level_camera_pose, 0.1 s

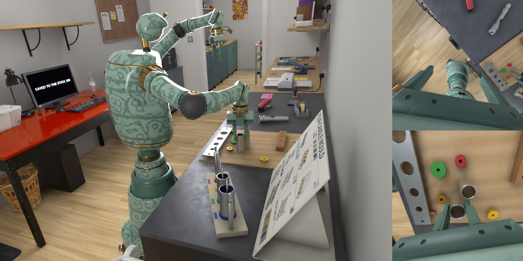R 154 491 1055, -1 100 -1, 98 1 -18, 33. L 108 201 1542, 0 100 0, 24 0 -97, 110. Base. Camera 569, -3 38 92, 100 8 0
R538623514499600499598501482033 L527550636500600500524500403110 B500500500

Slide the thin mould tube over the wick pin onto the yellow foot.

R538620514499600499598501482000
